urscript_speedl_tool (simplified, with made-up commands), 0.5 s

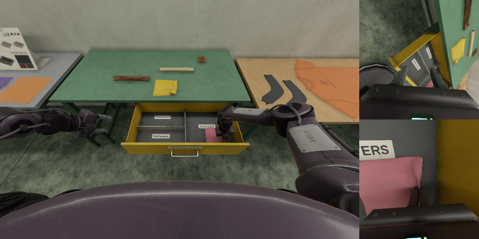R 319 783 370, 28 96 0, 96 -28 0, 3. L -362 504 309, 33 82 47, 48 -57 67, 60. Base. Head 0 56. Camera 1493, 0 83 56, 100 0 0

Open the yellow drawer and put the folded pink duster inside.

right: speedl(in_tool([0.000, 0.004, 0.002, -0.02, 0.00, 0.00]), a=5)
right: rq_move(212)
left: speedl(in_tool([0.000, 0.000, 0.000, 0.00, 0.00, 0.00]), a=5)
left: rq_move(117)
set_base([0.000, 0.000, 0.000])
set_head([0.00, 0.00])
